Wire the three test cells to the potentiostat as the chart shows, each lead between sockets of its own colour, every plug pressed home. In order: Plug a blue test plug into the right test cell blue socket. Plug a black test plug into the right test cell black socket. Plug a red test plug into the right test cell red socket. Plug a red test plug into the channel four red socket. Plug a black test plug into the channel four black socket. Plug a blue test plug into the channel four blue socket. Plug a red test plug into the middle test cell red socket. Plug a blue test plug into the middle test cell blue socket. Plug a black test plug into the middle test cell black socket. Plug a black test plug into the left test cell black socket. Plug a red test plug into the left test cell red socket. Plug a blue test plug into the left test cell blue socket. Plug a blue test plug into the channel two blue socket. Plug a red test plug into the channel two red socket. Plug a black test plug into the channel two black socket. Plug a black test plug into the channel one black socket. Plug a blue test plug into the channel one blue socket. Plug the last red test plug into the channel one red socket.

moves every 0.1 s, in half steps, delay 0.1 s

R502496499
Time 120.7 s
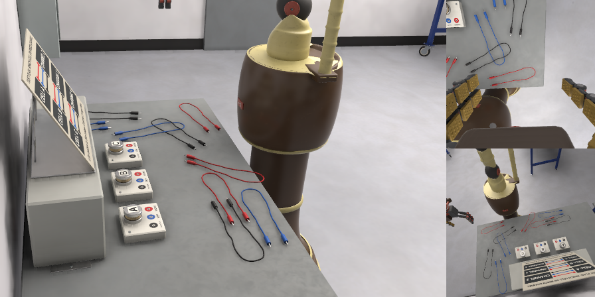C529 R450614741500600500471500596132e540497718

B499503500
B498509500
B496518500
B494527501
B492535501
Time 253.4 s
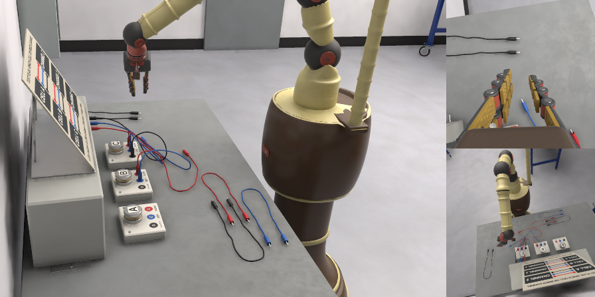C529 R436682693500589546600498504030e526566670

R468528580479592523500
R470544573480590521500
R478560558480588519500
R484572545483586518500
R489582534484582514500
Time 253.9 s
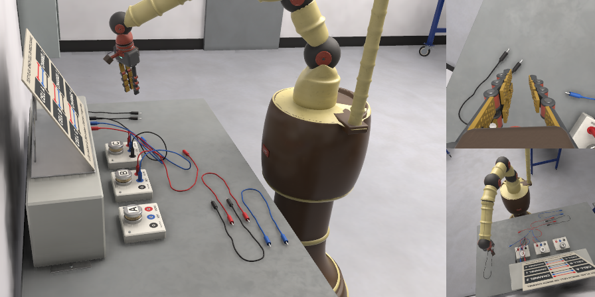C529 R427692714511597521567508426030e514579688

R491584525486574513500
R496578515487560509500
R500566506490546506500
R500548500495524505500
R502534499
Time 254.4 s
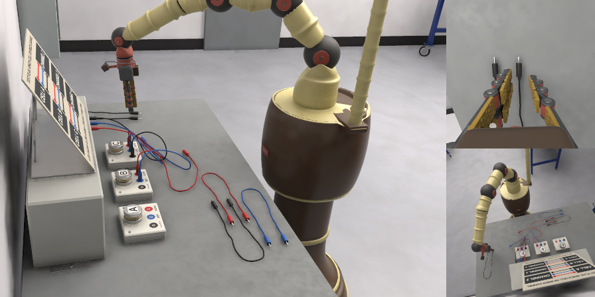C529 R424714721510600501508500400030e507594699

R502516499501500502500
hold
hold
hold
hold
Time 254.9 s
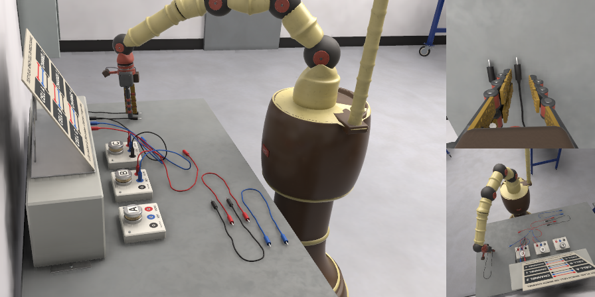C529 R424719721509600500505500400030e507597699

hold
R503496497
R505496495
R505494495
hold
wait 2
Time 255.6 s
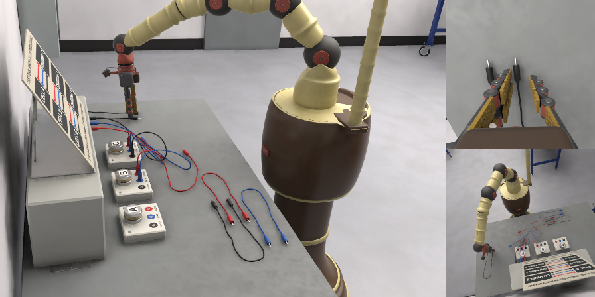C529 R424719720509600500505500400030e507596699

R502498501
R499500504500496500500
R498502506500494500500
R498502508500494500500
R501502504
R502504501
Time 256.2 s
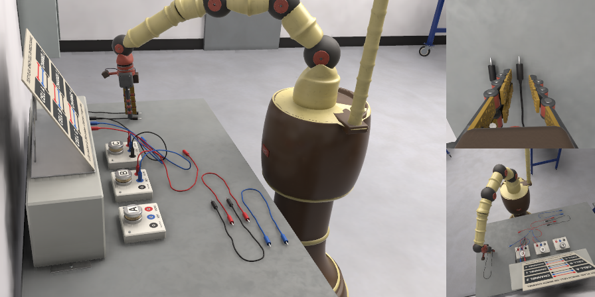C529 R423720722509600501509500400030e506598700

R502506499
R502508499
R502508499
R502508499
R502506499
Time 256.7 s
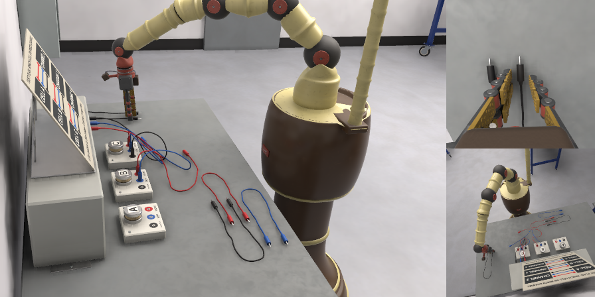C529 R423723722509600501509500400030e505600700

R502506499
R502496499
hold
hold
hold
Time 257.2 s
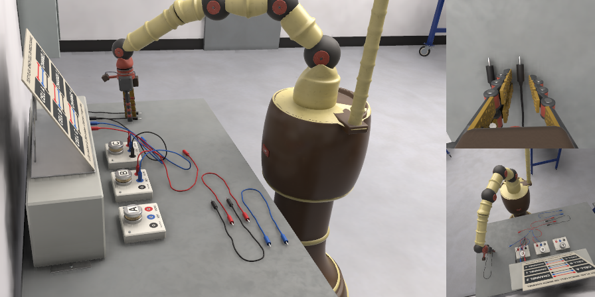C529 R423724722509600501509500400029e505601700

R504496499
hold
R504496499500500500471
hold
hold
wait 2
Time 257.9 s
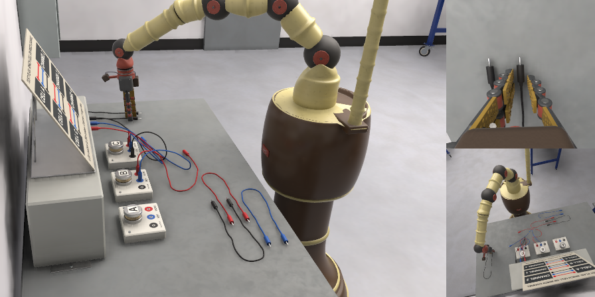C529 R423724722509600501509500400019e505600700

hold
hold
hold
hold
hold
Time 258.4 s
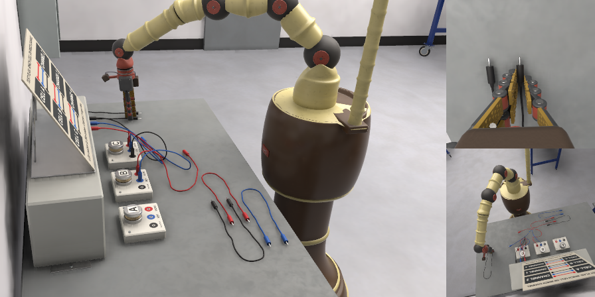C529 R423724722509600501509500400012e505600700

R511478499
R519458497
R530438496
R542430497
R549422497
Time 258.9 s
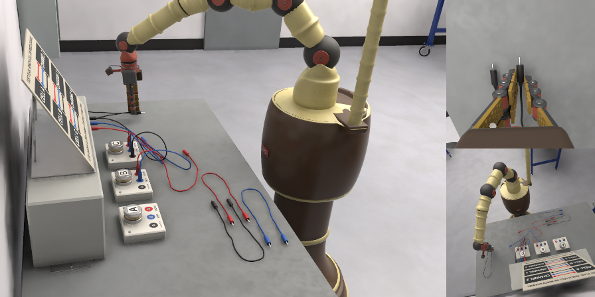C529 R428715721508600501509500400011e509593699

R553420496501502498500
R555420494
R555420494
R557420495499502498500
R559420495
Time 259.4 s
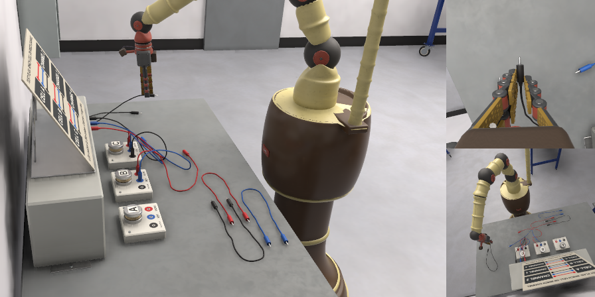C529 R442695720508600501508501400011e522573697

R559422495499502498500
R559422495
R559422495501502498500
R559420495501502498500
R559420495
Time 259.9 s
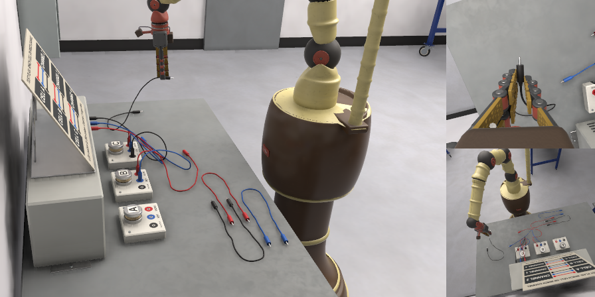C529 R457675719507600501506500400011e539556694

R559420495499502498500
R557420495499504498500
R557420495
R559420495
R559422495501502498500
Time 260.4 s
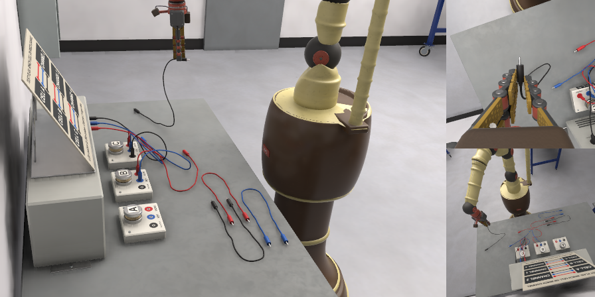C529 R473654718508600500504500400011e557543691

R559420495
R558420493501502498500
R559424487
R560428479
R560434462499496498500e562488477
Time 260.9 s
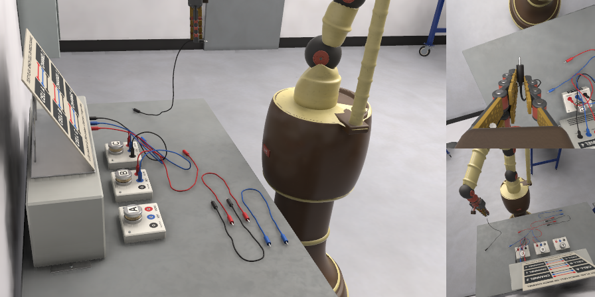C529 R488634716508600501503501400011e576535686

R558444447499490498500
R552458431499486498500
R546470421501480498500
R540484415503460497500
R536490414505438495500
